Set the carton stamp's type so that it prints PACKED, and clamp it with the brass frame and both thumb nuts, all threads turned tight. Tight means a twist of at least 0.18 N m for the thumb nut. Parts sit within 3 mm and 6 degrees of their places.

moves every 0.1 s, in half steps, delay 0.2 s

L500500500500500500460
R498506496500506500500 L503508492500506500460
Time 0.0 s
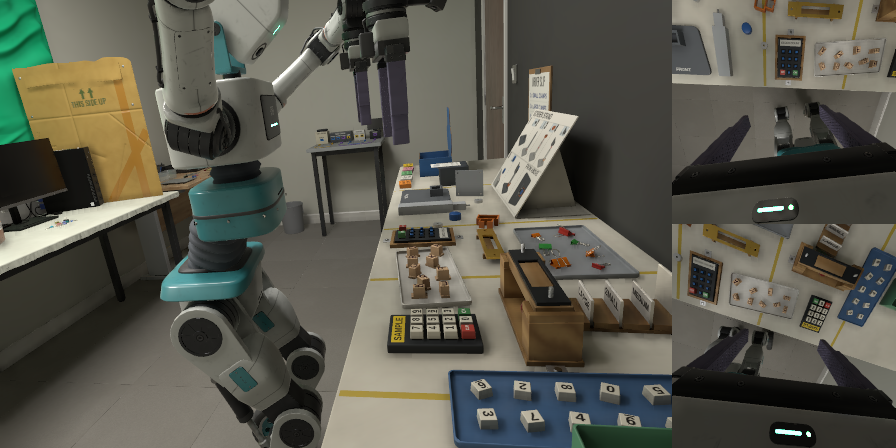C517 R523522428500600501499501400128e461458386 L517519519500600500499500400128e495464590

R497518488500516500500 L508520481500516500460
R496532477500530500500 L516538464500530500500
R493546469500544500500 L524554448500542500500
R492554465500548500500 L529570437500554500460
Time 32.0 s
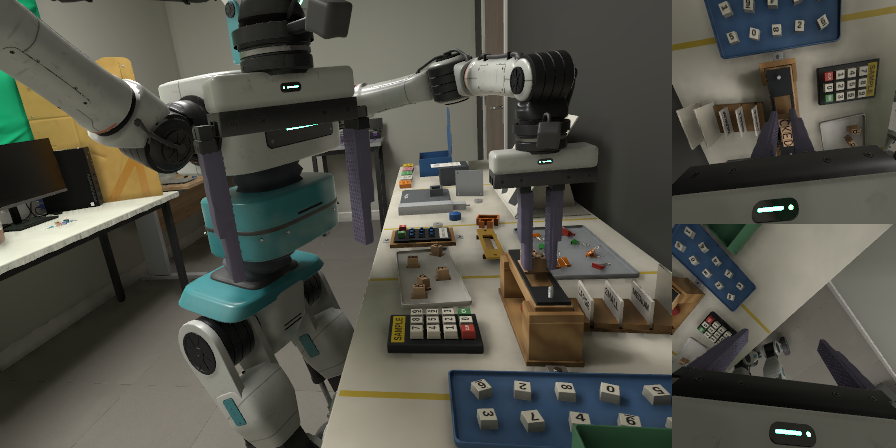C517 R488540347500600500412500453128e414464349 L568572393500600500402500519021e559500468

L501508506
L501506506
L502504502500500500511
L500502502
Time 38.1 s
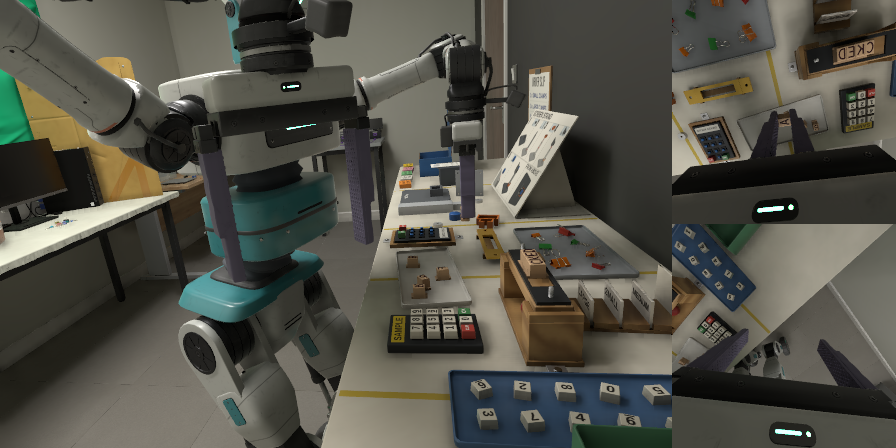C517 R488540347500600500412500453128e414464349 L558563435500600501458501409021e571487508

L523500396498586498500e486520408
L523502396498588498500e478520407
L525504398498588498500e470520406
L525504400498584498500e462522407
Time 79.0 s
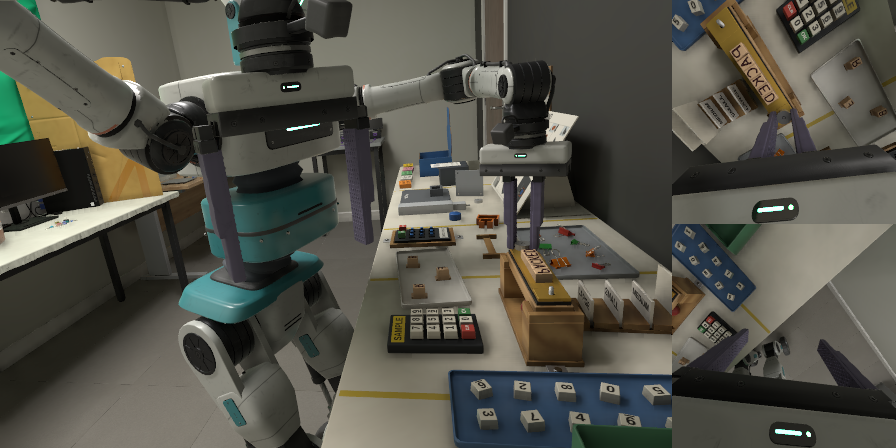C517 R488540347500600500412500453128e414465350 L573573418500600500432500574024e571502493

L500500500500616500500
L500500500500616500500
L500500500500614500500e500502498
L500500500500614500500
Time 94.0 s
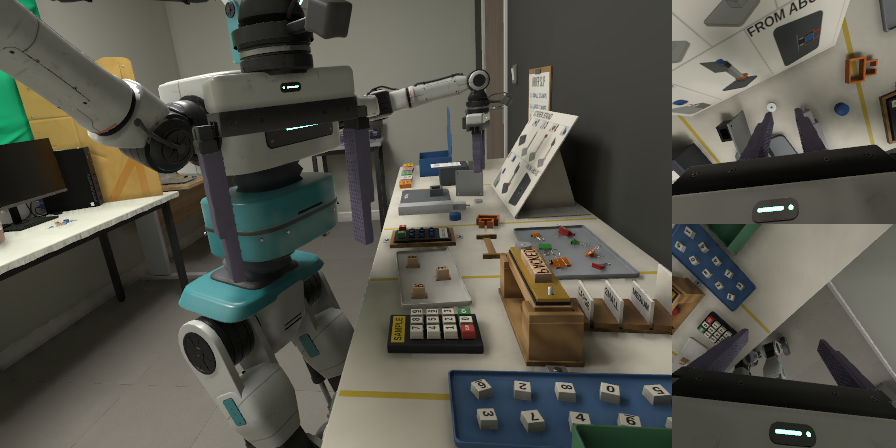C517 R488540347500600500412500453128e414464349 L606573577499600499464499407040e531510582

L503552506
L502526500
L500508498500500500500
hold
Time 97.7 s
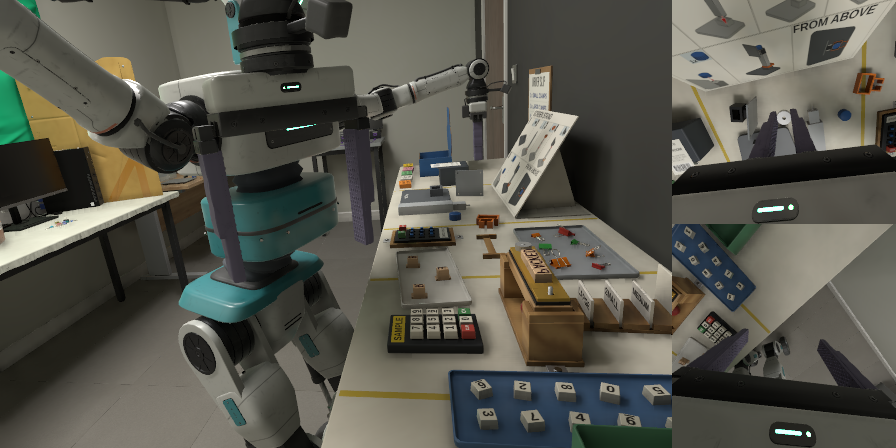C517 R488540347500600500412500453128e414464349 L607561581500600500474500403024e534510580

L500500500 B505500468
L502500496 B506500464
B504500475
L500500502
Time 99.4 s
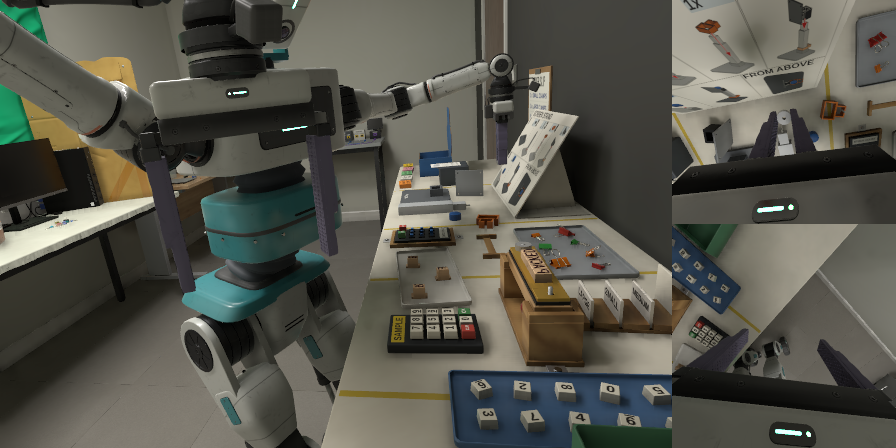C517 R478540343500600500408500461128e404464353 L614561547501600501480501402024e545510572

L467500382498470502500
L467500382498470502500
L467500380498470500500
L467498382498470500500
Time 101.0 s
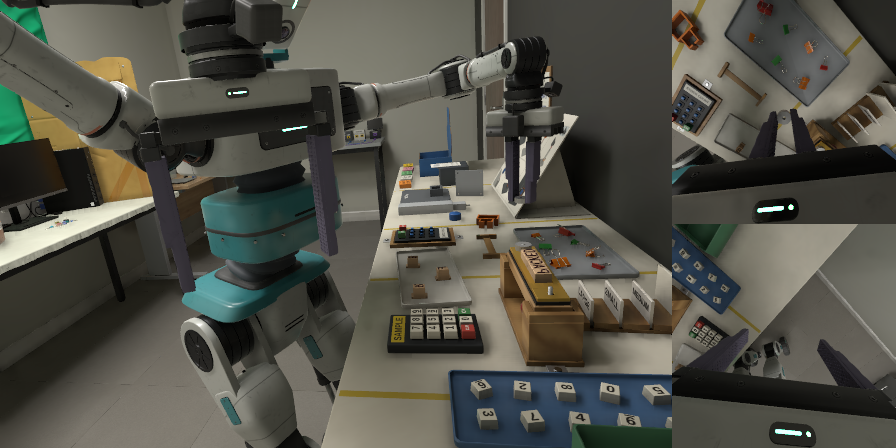C517 R478540343500600500408500461128e404464353 L585561444500600501565501424024e578498515

L468500384498470500500
L469500382498470500500
L469500382498472498500
L467500382498472498500
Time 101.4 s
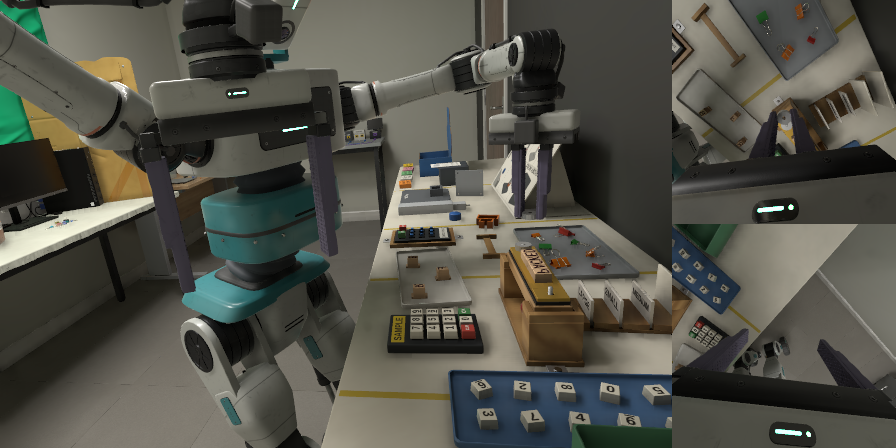C517 R478540343500600500408500461128e404465353 L577561418499600501581501441024e576497490

L468502384498470500500e451498392
L471506392498472500500
L476508405498476498500
L483512432498482498500
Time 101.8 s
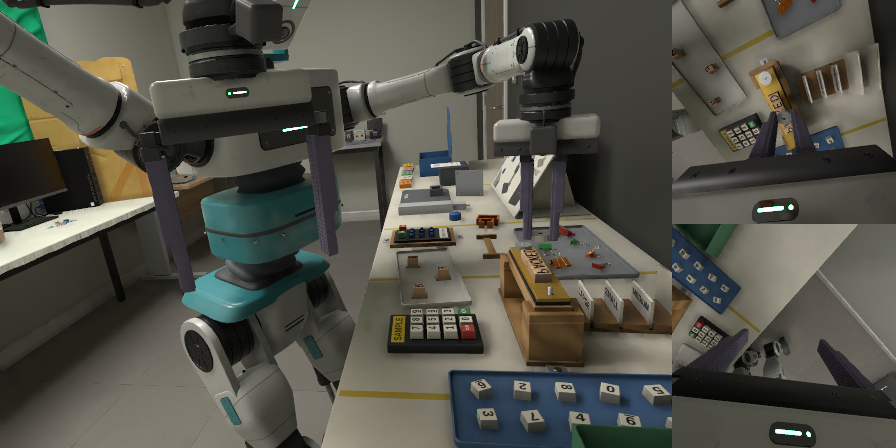C517 R478540343500600500408500461128e404464353 L570562393499600501592501460024e566497465

L490514459498490498500
L498510482498496500500
hold
hold
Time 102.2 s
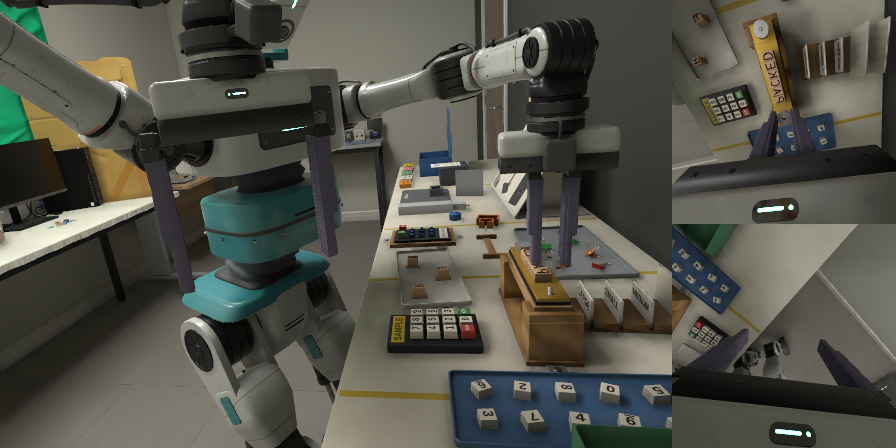C517 R478540343500600500408500461128e404464353 L566565380500600500596501471024e557499454

hold
hold
hold
L502498500
hold
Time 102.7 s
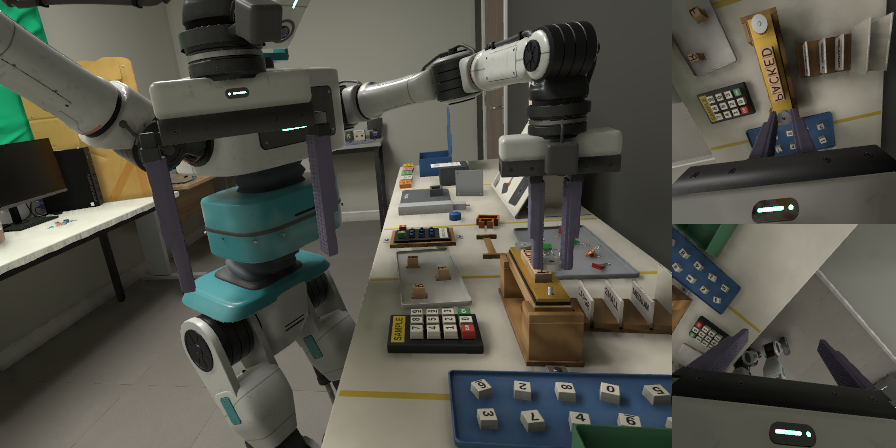C517 R478540343500600500408500461128e404464353 L566565380499600500596501471024e558499454

hold
hold
L493510489
L488518481
L492520485500500498500
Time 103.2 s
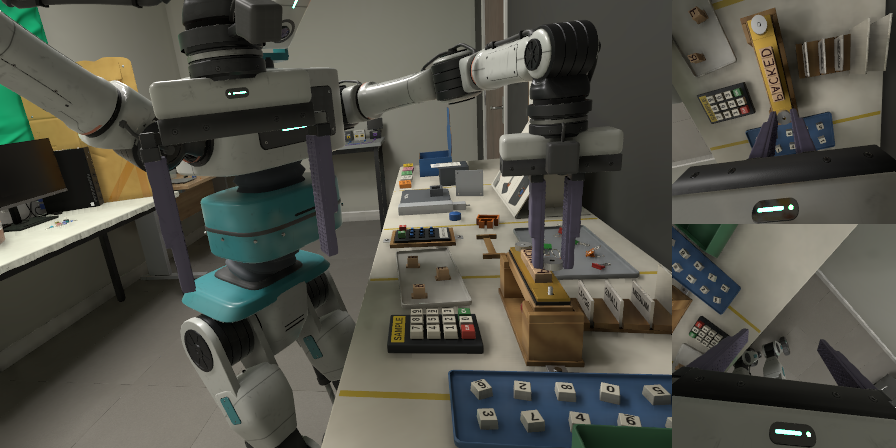C517 R478540343500600500408500461128e404464353 L566565379499600500596501471024e557500453

L498518496
L500514500498500500500
L502510500
L500508500
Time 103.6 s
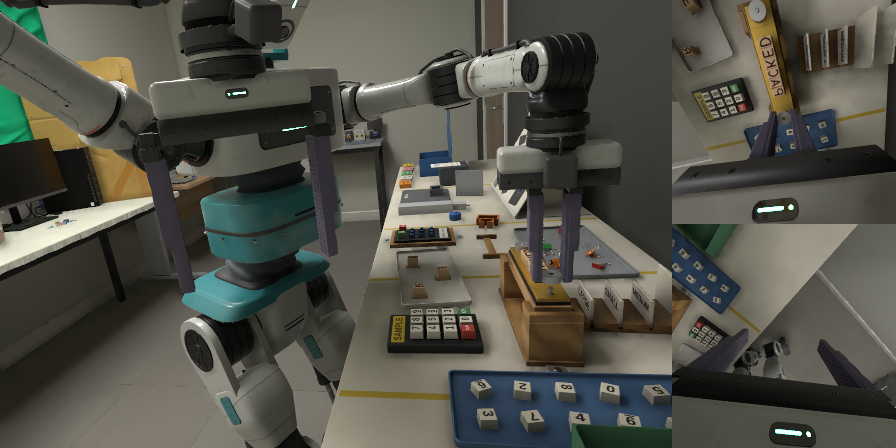C517 R478540343500600500408500461128e404464353 L565569377500600500596500471024e556502452

L498506500
L500506500
L500508500
L500508500
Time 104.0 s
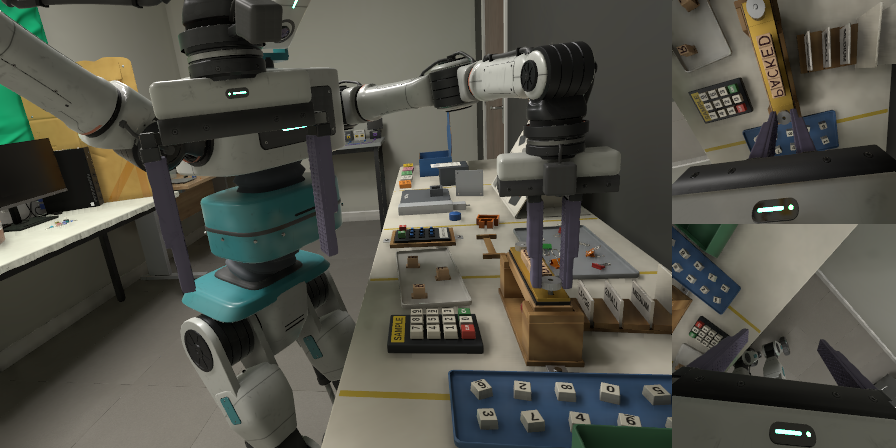C517 R478540343500600500408500461128e404464353 L565570377500600499596500471024e556503452

L500506500
L500504500
hold
hold
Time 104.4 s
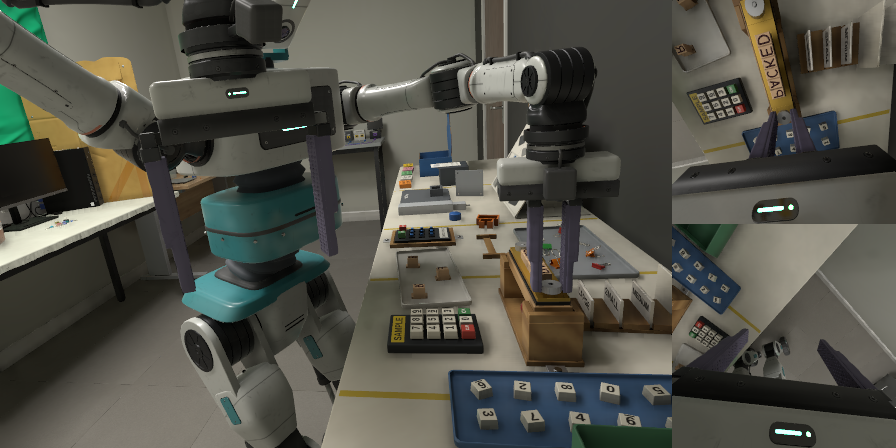C517 R478540343500600500408500461128e404464353 L565572377500600500596500471024e556503452

L500500500500548500500
L500500500500596500500e498498496
L500500500500612500500
L500500500500614500500
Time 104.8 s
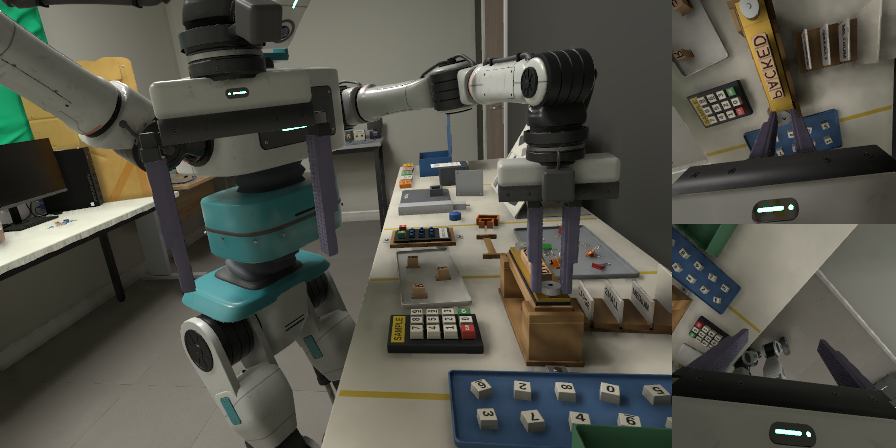C517 R478540343500600500408500461128e404464353 L565572377500600500586500448024e556503452

L500500500500614500500
L500500498500614498500e498500500
L500500498500616498500
L500500498500616500500
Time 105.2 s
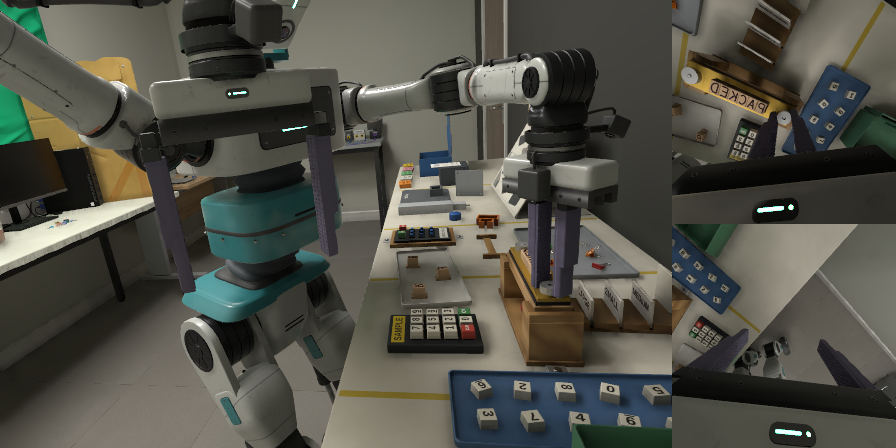C517 R478540343500600500408500461128e404464353 L565572377500600500517500402024e556504451

L500500500500614500500e500496498
L500500500500614500500
L500500500500614500500
L500500500500614500500
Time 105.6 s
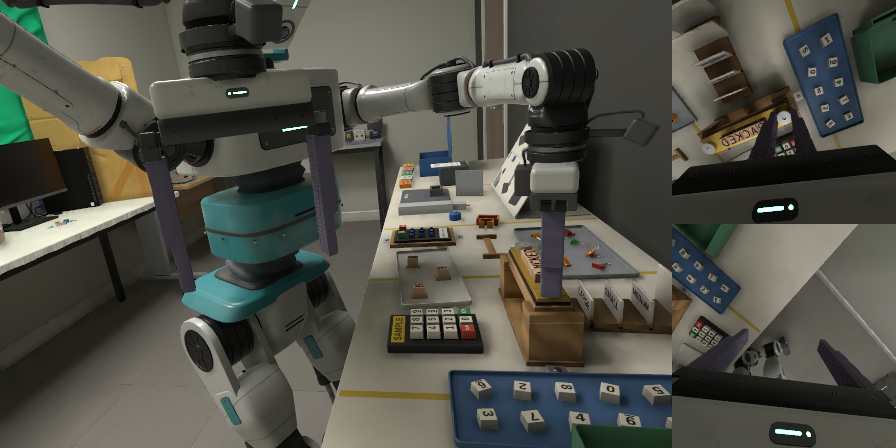C517 R478540343500600500408500461128e404464353 L565572377500600500436500423024e555504451

L500500500500616500500
L500500500500616500500e500498502
L500500500500614500500
L500500500500614500500
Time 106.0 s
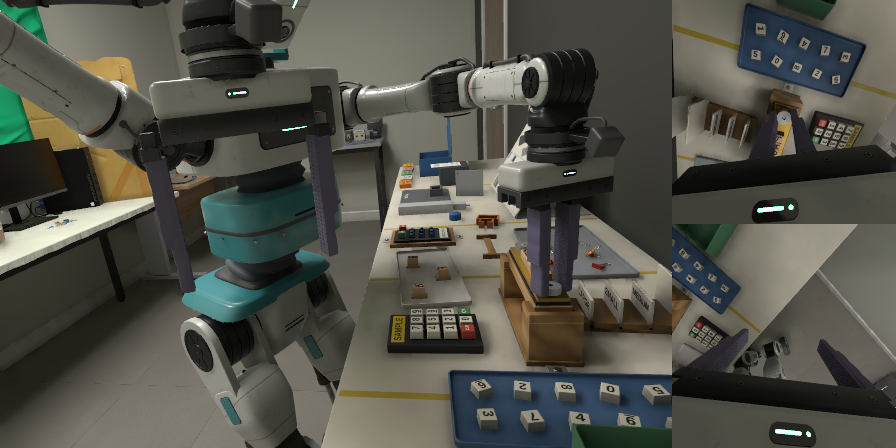C517 R478540343500600500408500461128e404464353 L565572377500600500400500510024e555505451

L500500500500614500500
L500500500500614500500e500498502
L500500500500616500500
L500500500500616500500
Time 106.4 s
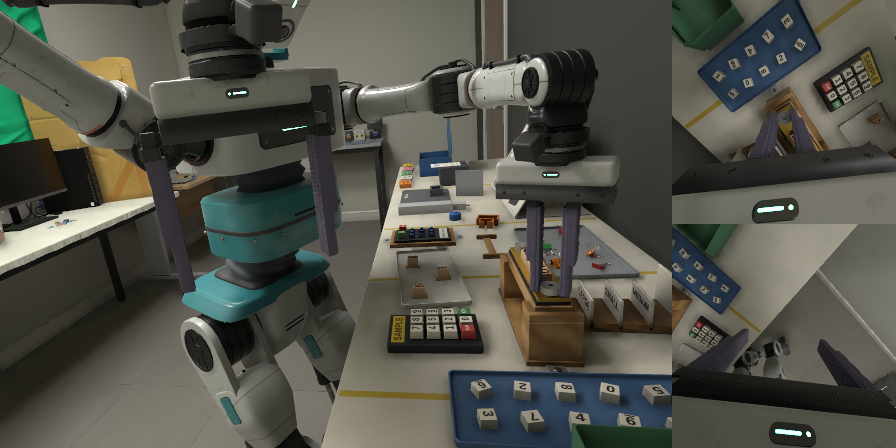C517 R478540343500600500408500461128e404464352 L565572377500600500434500575024e555505451

L500500500498614500500e504496502
L500500500500614500500
L500500500500614500500
L500500500498616500500
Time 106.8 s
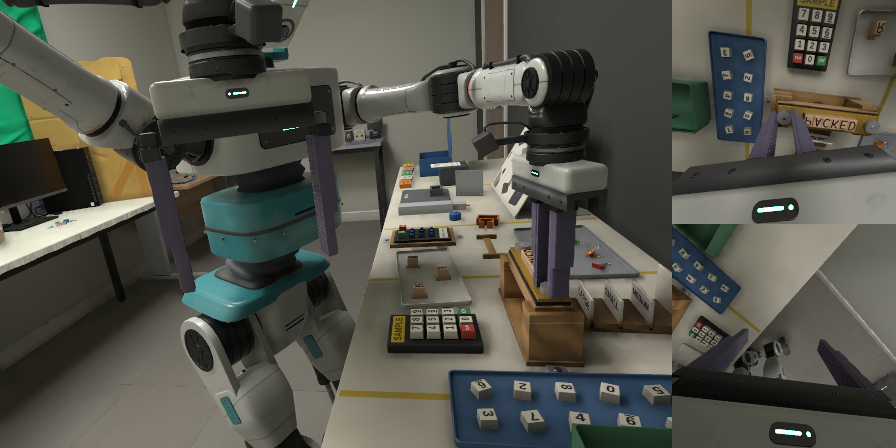C517 R478540343500600500408500461128e404465353 L565572377500600500515500599024e555505451

L500500502498616500500
L500500500500608500510e500494502
L500500500500570500500
L500500500500528500500
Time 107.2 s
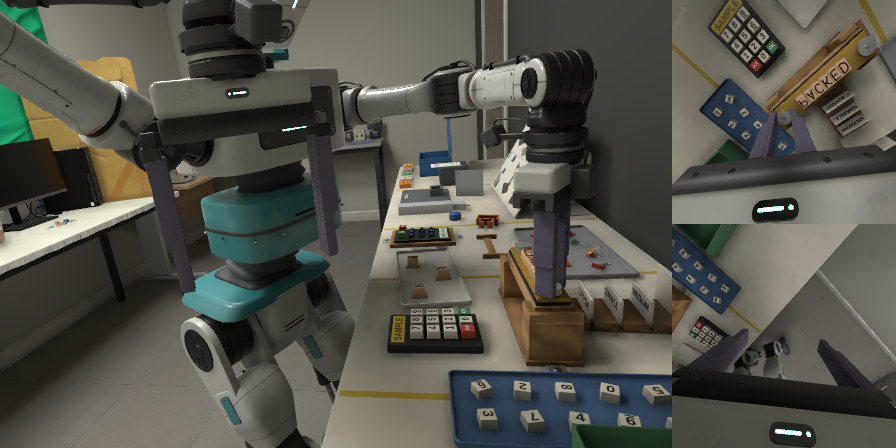C517 R478540343500600500408500461128e404464353 L565572377500600500589500545024e556505452

hold
hold
hold
hold
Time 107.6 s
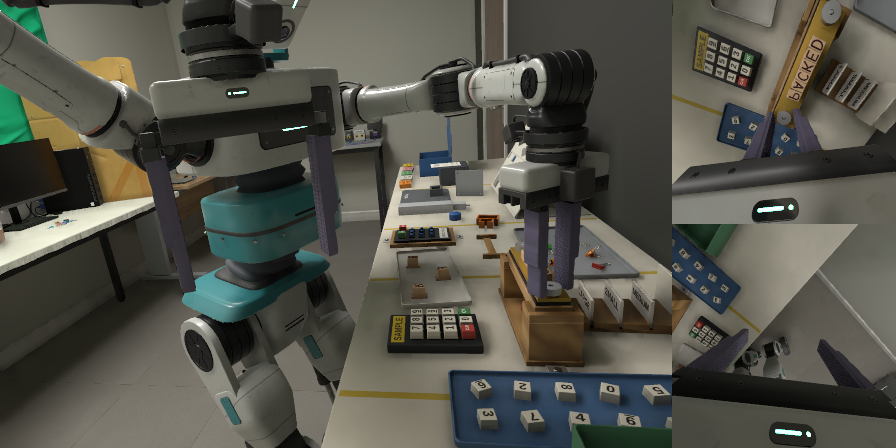C517 R478540343500600500408500461128e404464353 L565572377500600500594500534034e556505452

L500500500500452500500
L500500500500402500500
L500500500500384500500
L500500500500384500500
L500500500500384500500e500496502
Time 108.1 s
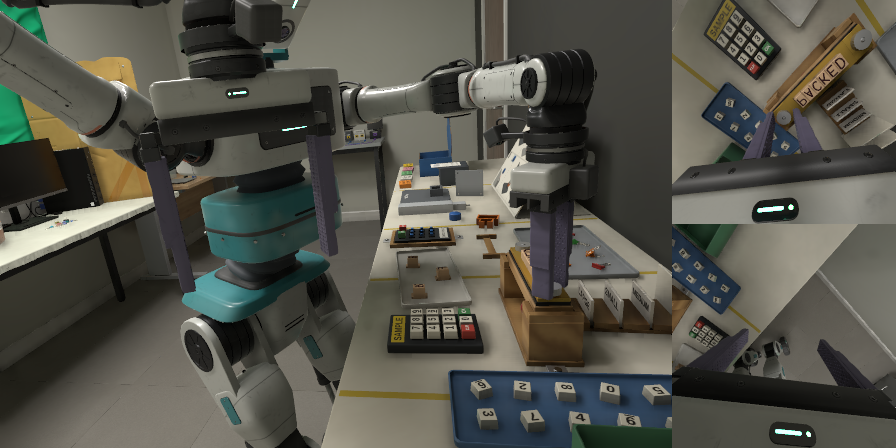C517 R478540343500600500408500461128e404464353 L565572377500600500551500586034e556506452

L500500500500384500500
L500498500500384500500
L500500500500384500500e500496502
L500500500500384500500
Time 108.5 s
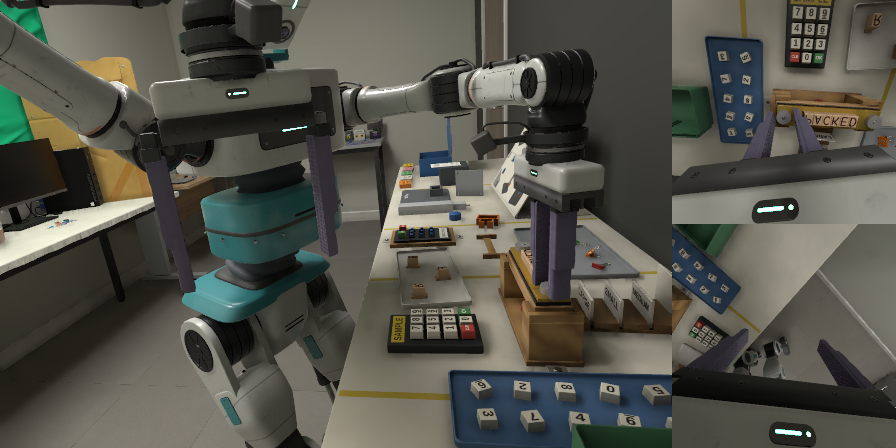C517 R478540343500600500408500461128e404465353 L565572377500600500478500597034e556506452

L502500500500384500500
L500500500500384500500e498496498
L500500500500384500500
L498500498500386500500
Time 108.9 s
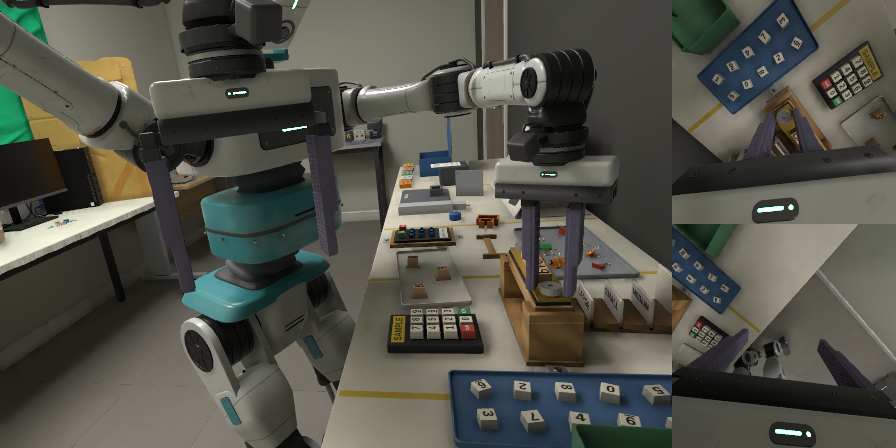C517 R478540343500600500408500461128e404465353 L565572377500600500411500545034e556505452

L500500500500386500500
L500500500500384502500e500492502
L502500500500384502500
L502498500500384500500
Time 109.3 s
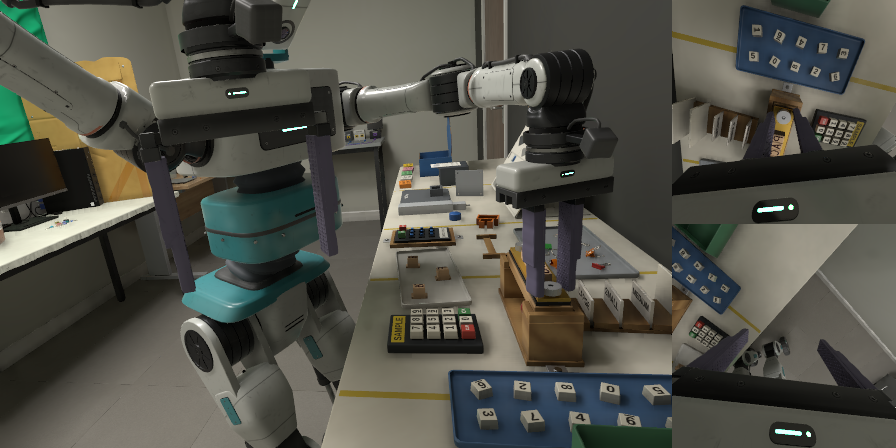C517 R478540343500600500408500461128e404464353 L565572377500600500408500461034e555504451

L498500500500384500500
L500500500500384500500
L500500500500384500500e500494502
L500500500500384500500
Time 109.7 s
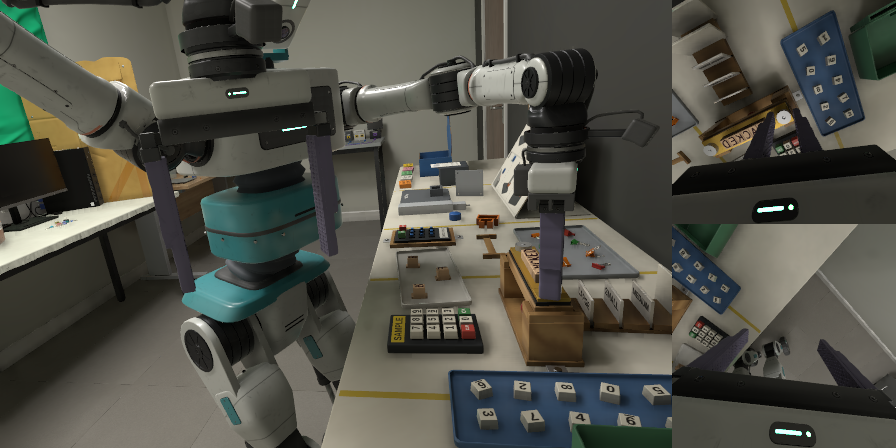C517 R478540343500600500408500461128e404464353 L565572377500600500471500404034e555504451

L500500500500384500500
L500502500500384500500
L500500500500384500500e500496502
L500500500500384500500
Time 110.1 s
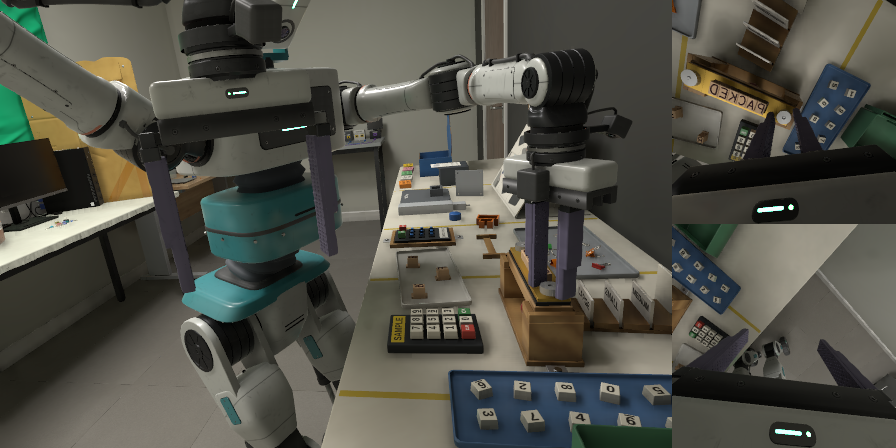C517 R478540343500600500408500461128e404464353 L565572377500600500555500416034e555504451

L500498500500392500479
L500500500500434500500
L500500500498488500500
L500500500500548500500e502494504
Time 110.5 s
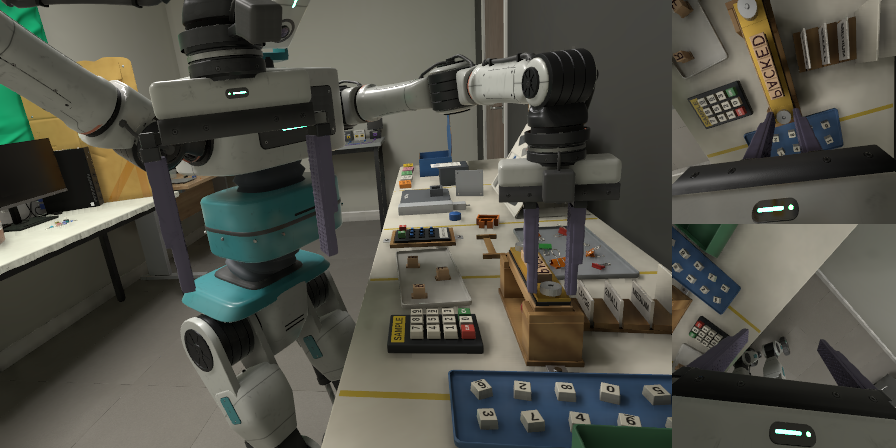C517 R478540343500600500408500461128e404464352 L565572377500600500596500473024e555504451

Re500502500 L500500500500594500500
L500500500500612500500e498500498
L500500500500614500500
L500500500500616500500
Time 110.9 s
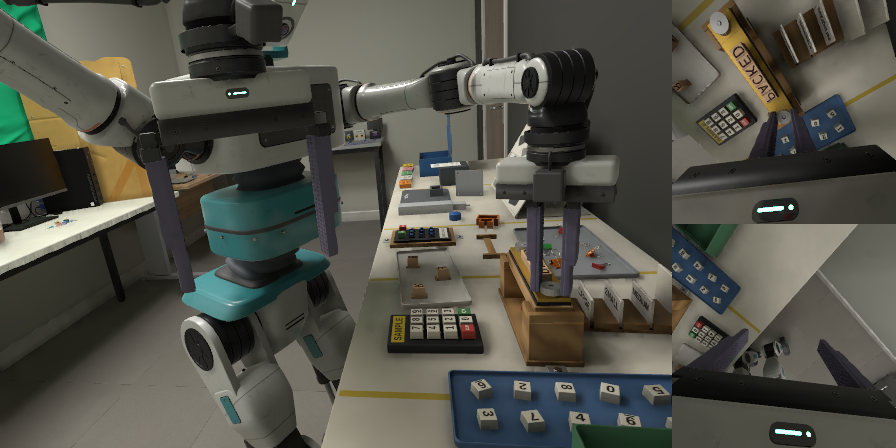C517 R478540343500600500408500461128e404465352 L565572377500600500567500426024e555504451

L500500500500616500500
L500500500500614500500e500498502
L500500500500614500500
L500500500500616500500
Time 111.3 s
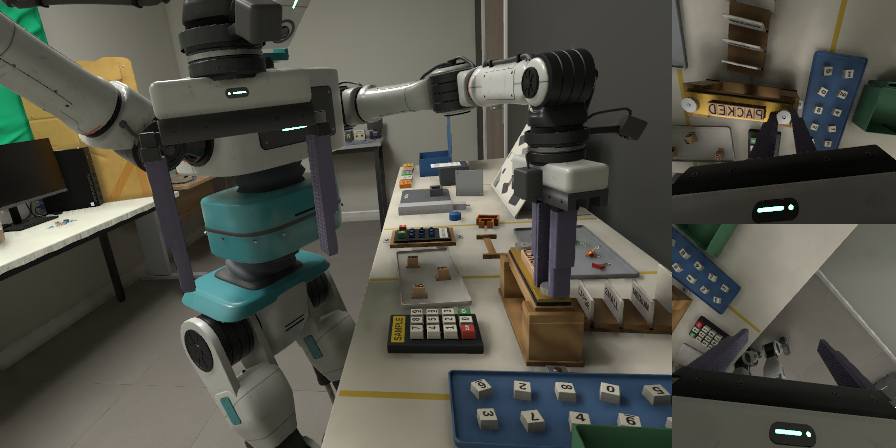C517 R478540343500600500408500461128e404465353 L565572377500600500487500401024e555504451

L500500500500616500500
L500500500500616500500e500500502
L500500500500614500500
L500500500500614500500
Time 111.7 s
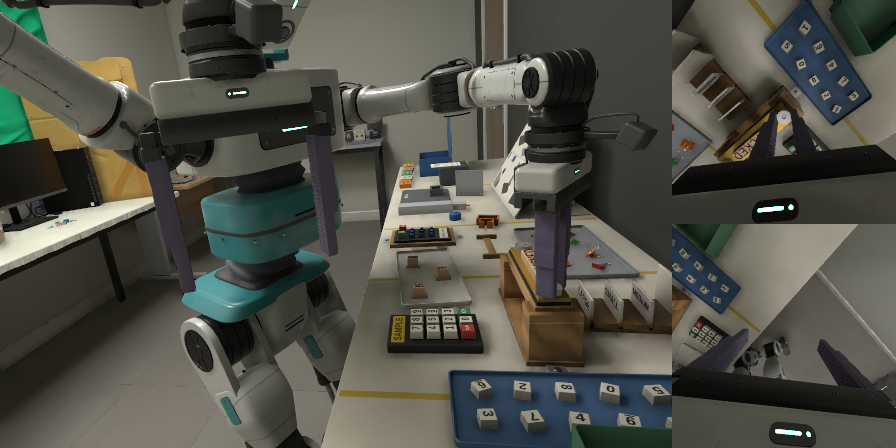C517 R478540343500600500408500461128e404465353 L565572377500600500415500447024e555505451

L500500500500616500500e500498502
L500500500500616500500
L500500500500616500500
L500500500500614500500
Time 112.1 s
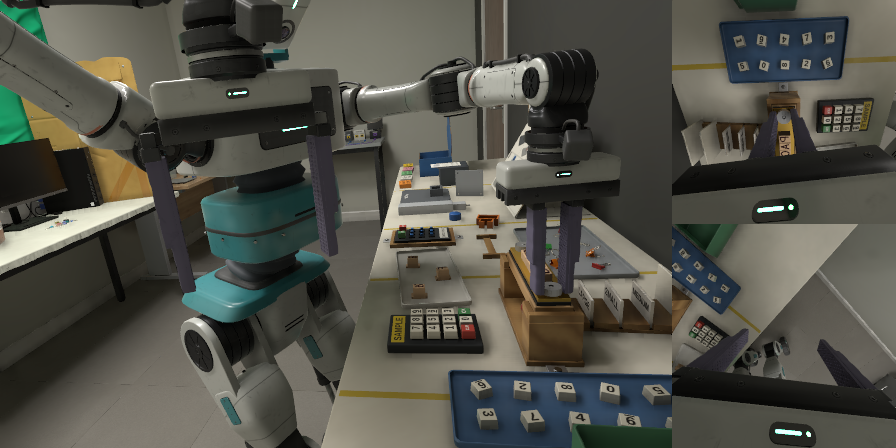C517 R478540343500600500408500461128e404465353 L565572377500600500408500540024e555505451

L500500500500614500500e500496502
L500500500500616500500
L500500500500616500500
L500500500500616500500
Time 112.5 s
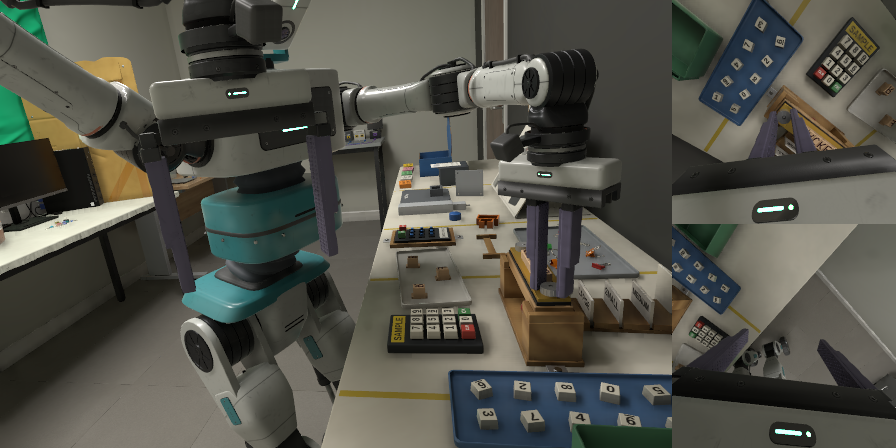C517 R478540343500600500408500461128e404465353 L565572377500600500471500596024e555505451

L498500500500616500500e500498500
L500500500500614500500
L500500500500614500500
L500500500500614500500
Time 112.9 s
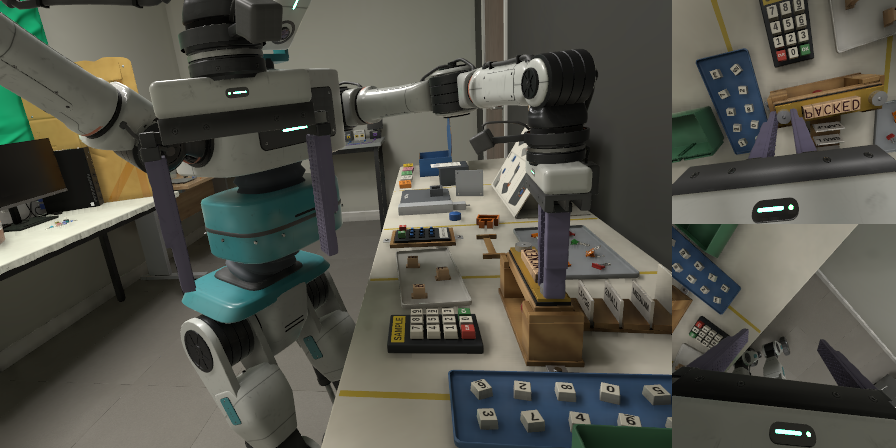C517 R478540343500600500408500461128e404465353 L565572377500600500555500584024e555505451

L500500500500608500510e502498504
L500500500500570500500
L500500500500528500500
hold
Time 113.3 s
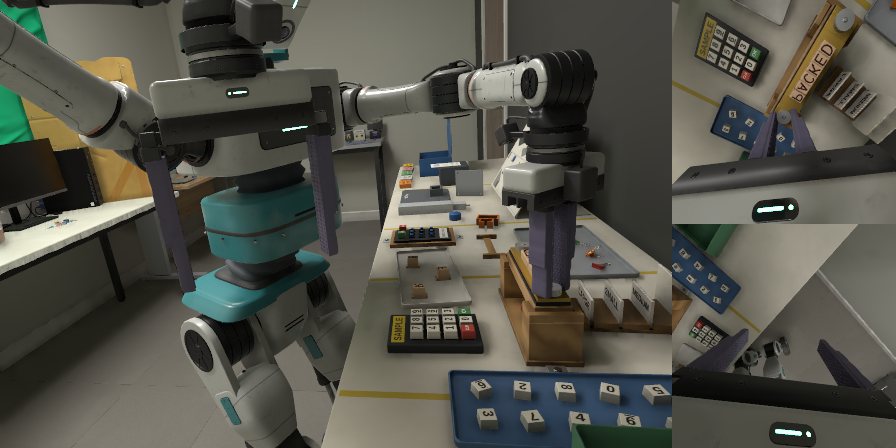C517 R478540343500600500408500461128e404464352 L565572377500600500593500537034e556505451

hold
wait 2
L500500500500452500500
L500500500500404500500
L500502500500386500500e500498502
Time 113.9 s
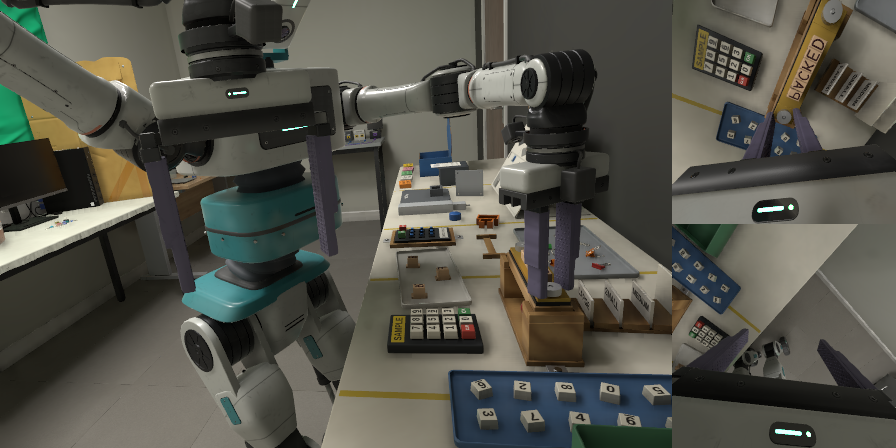C517 R478540343500600500408500461128e404464352 L565572377500600500592500538034e556506451

L500500500500384500500
L500498500500384500500
L500500500500384500500e498496498
L500502500500384500500
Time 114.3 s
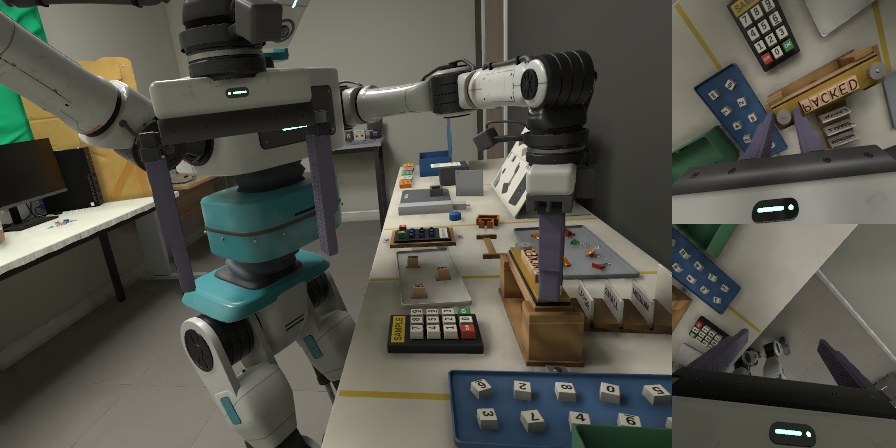C517 R478540343500600500408500461128e404464352 L565572377500600500532500595034e555506451

L500500500500384500500
L500500502500384500500
L500500500500384500500e500494502
L500500500500384500500
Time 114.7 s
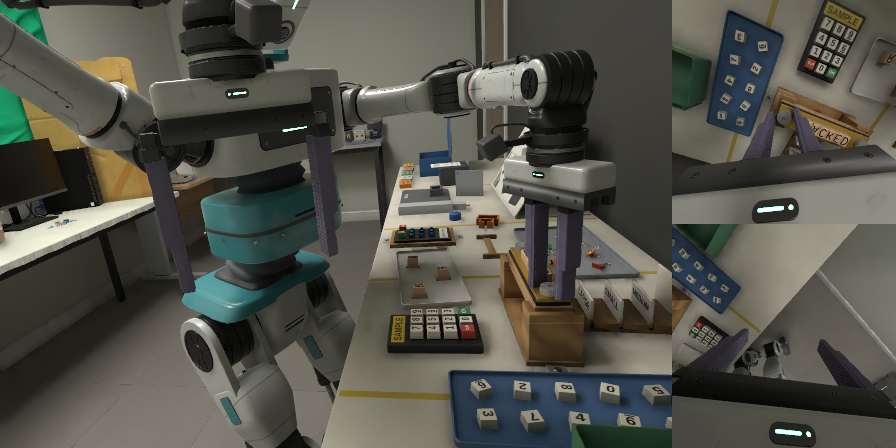C517 R478540343500600500408500461128e404465353 L565572377500600500439500579034e556506451

L500500500500384500500
L500500500500384500500
L502500500500384500500e498494498
L500500500500384500500
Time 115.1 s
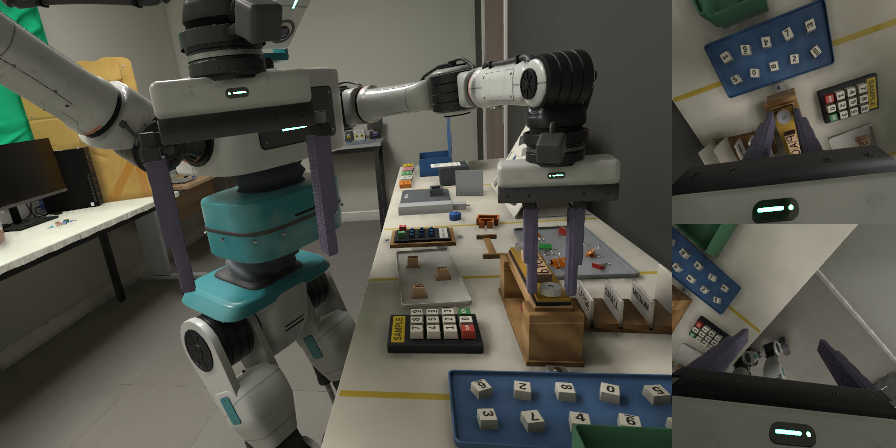C517 R478540343500600500408500461128e404465353 L565572377500600500400500503034e555505451

L500500500500384500500
L500500500500386500500
L500500500498386500500e504494504
L498500500498384500500
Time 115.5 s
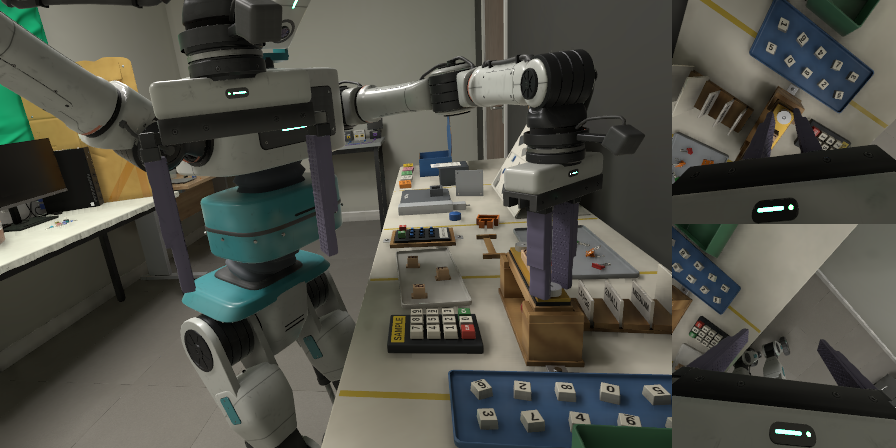C517 R478540343500600500408500461128e404464353 L565572377500600500426501433034e555505451

L500498502500384502500
L500500500500384502500
L502502500500384500500e500494502
L500500500500384500500
